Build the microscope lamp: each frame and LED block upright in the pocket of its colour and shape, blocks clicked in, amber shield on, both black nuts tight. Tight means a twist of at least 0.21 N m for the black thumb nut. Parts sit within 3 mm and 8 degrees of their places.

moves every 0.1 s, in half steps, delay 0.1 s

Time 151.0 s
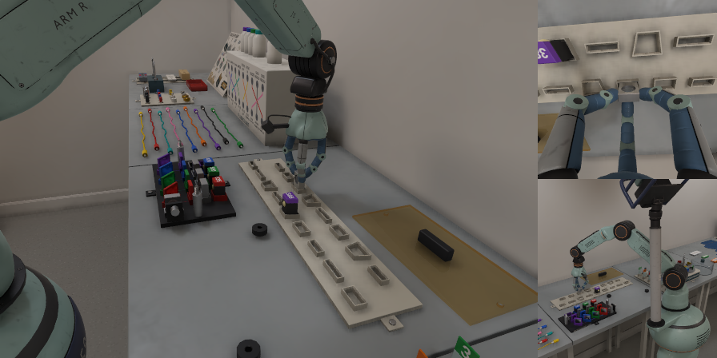C526 R521586436500600500526500597019t500478646i522514646m496502645e471480379

R499452502
R494428503
R483416507
R456430519499500502500
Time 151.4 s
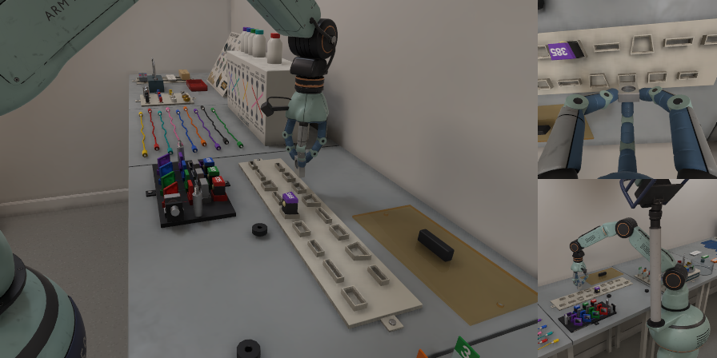C526 R521576436500600500526500597019t500478646i521514646m496502645e469476377

R427456531
R410482538499500502500
R404494539
R404500539501500503500
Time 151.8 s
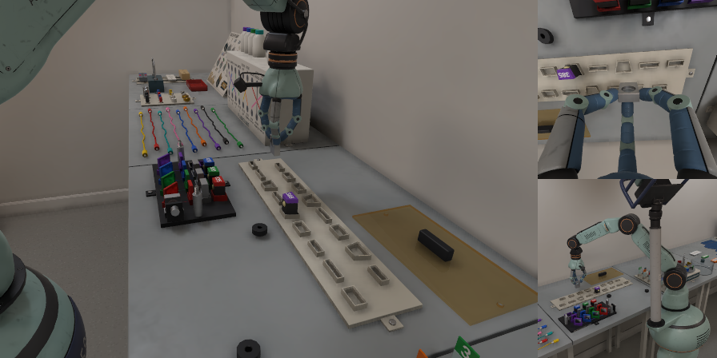C526 R506566441500600500526500597019t500478646i521514646m496502645e460468377

R404500539500500504500
R404500539
R406500540i493493497m505498498
R404500539
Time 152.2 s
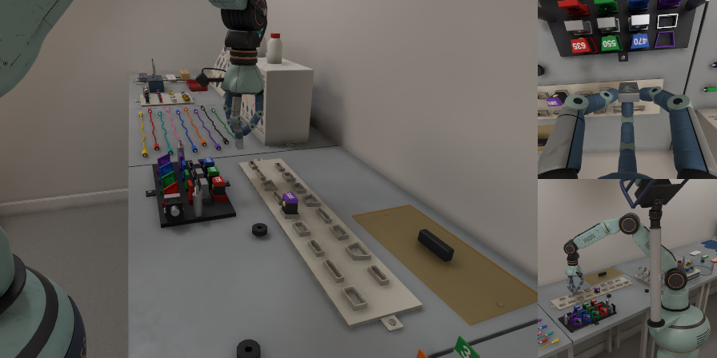C526 R482566451498600499526501597019t500478646i521514646m496502645e452465380

R407500539501500503500
R408508537
R412520537
R438544526499498502500
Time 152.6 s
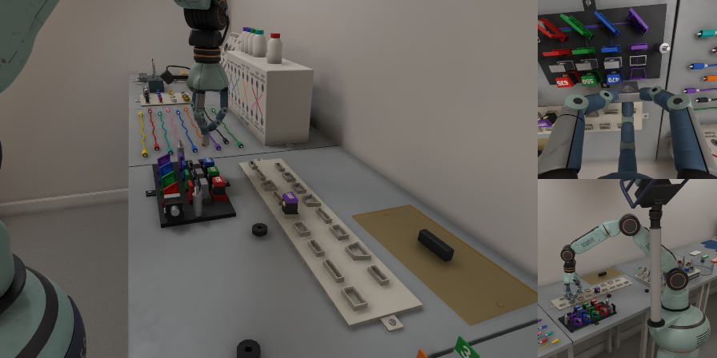C526 R462567458497600499526501597019t500478646i522514646m497502645e443465384

R468560513
R488548505501500503500
R497524501
R501510498
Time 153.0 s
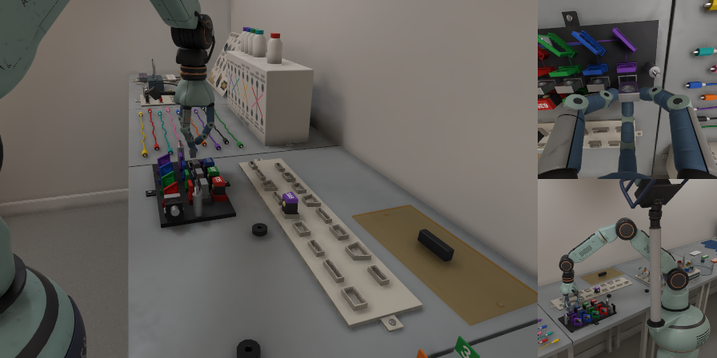C526 R455577461496600499525502597019t500478646i522514646m497502645e441469389

hold
hold
R500498500
Ri492492496m504498497
hold
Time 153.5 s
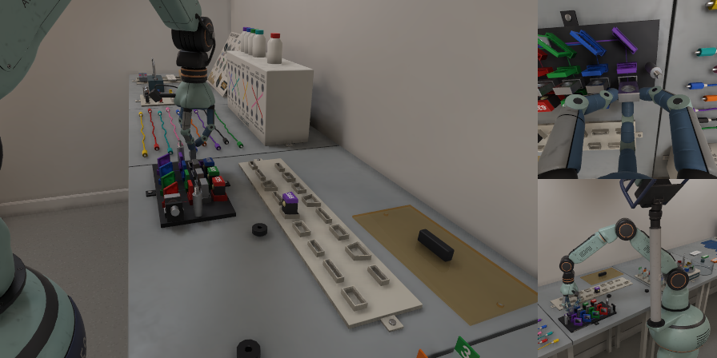C526 R455578461496600499525502597019t500478646i522514646m497502645e441469390

hold
R498510499
R498520499499498497500
R498522499
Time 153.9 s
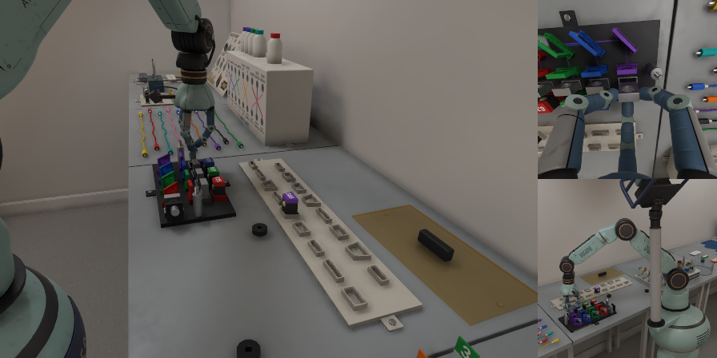C526 R455579461496600499525502597019t500478646i522513646m497502645e441469390

R498520499
R500518500
R502516501
R500514500
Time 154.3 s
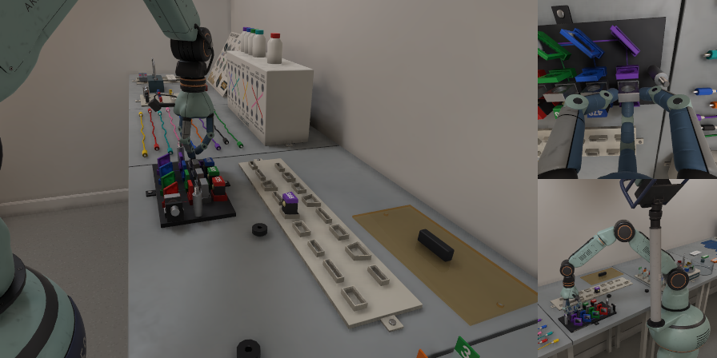C526 R455583461497600499525502597019t500478646i522513646m497502645e441471392

R500512500
Rm503498498
hold
hold
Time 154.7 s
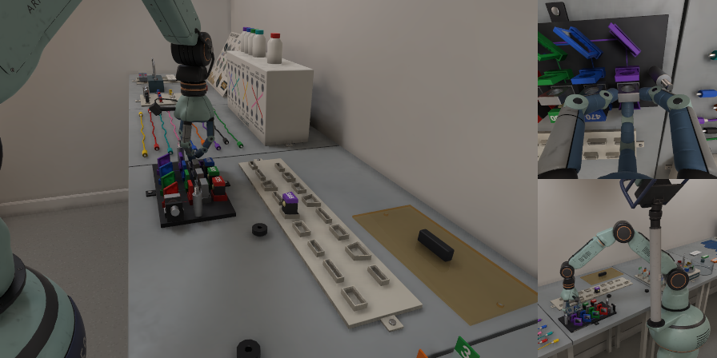C526 R455585461497600499525502597019t500478646i522513646m496502645e441472393

Rt500505498i494494497m503499499
R500498500t500502499i498498499m501500499
Rt500499500i501501500m499501500
Rt500497500i503502500m497502500
R500498500t500495500i504502500m495503500
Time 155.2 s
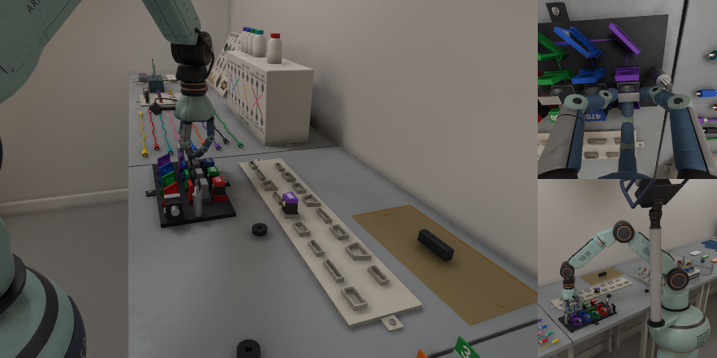C526 R455585461497600499525502597020t500477647i522514646m496503645e441472392

R500494500t500489500i510505500m479512501
R500476500t500493500i506503500
R502458496t500497500i506502500m484509501
R518444480t500501500m492504501
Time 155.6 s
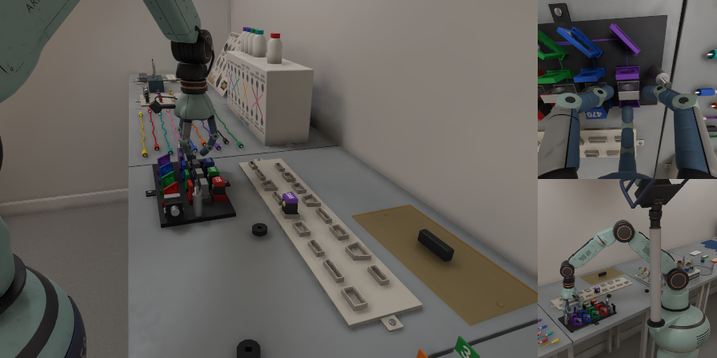C526 R455584461497600499525502597037t500469647i527517646m485509645e441471392

R539444462500498500500i499498500
R556464446i496498500
R566486436501498498500i496498500
R572498432
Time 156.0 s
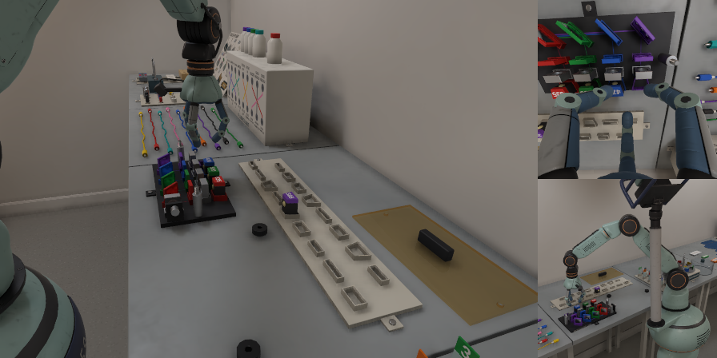C526 R462572454497600499524501597048t500469647i530517646m474515646e443464383

R571500431498498499500
R571500431498498499500
R571500431
R571500431
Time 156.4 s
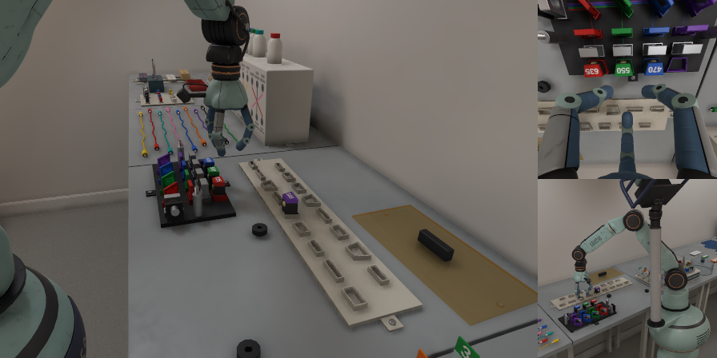C526 R479572439498600499522501597046t500469647i527516646m474515646e449460375

R571500431501498498500
R571500431
R571500431499498497500
R571502431
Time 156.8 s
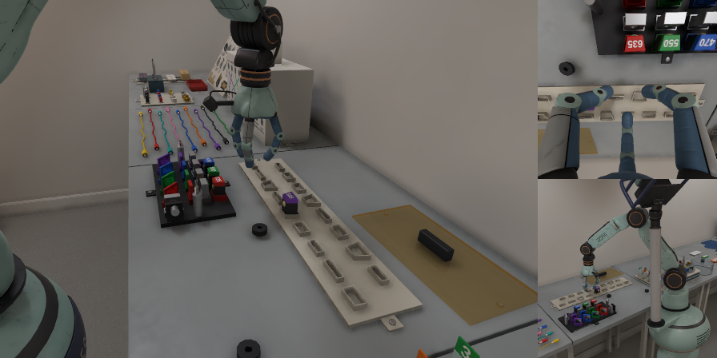C526 R495572424499600500521500598046t500469647i527516646m474515646e455458367

R569508435
R557522444
R542534459498498499500
R524532476
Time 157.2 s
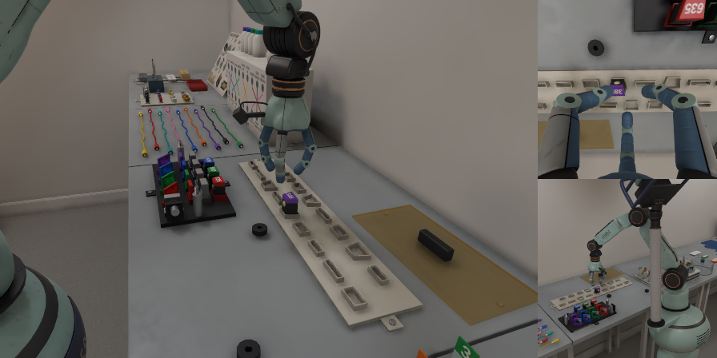C526 R509574411499600500521500598046t500469647i527516646m474515646e461459362

R508518493
R500506500501500498500
hold
hold
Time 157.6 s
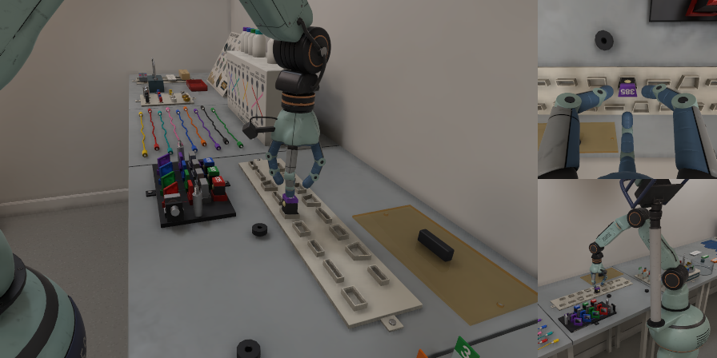C526 R513579408500600500520500598046t500469647i527516646m474515646e463461362

hold
hold
R498520499t500505500i496498500m504498500
R497540496
R499538497t500505500i496498500m504498500
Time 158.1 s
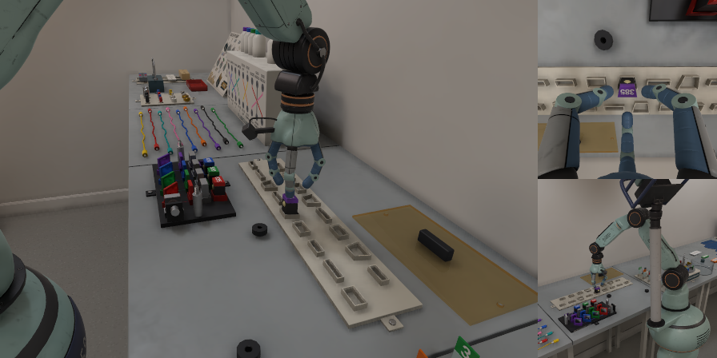C526 R512580408500600500520500598045t500470647i527515646m474515647e464461363

R500524500t500505500i496498500m504498500
R500512500t500505500i496498500m504498500
Rt500505500i496498500m504498500
Rt500505500i496497500m504497500
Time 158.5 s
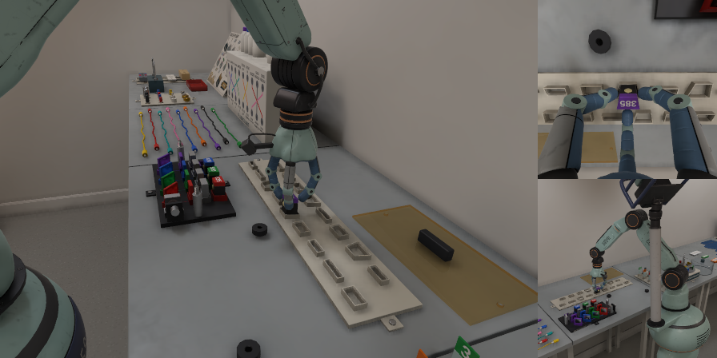C526 R512586407500600500520500598033t500477647i522513646m479512647e466464365

Rt500505500i496497500m504497500
Rt500500499i500499500m504497500
Rt500499499m504498500
Ri501500499m505498500
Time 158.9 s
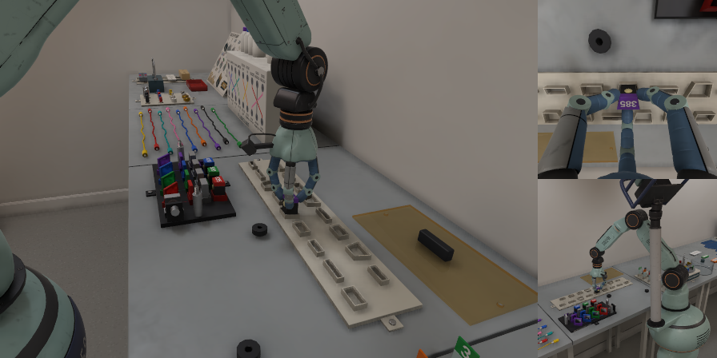C526 R512586407500600500520500598026t500480647i520512647m484509647e466464365

Rm505498500
Ri499499500m501500500
Rt500507497i490494496m508495495
Rt500513495i482490492m516491490
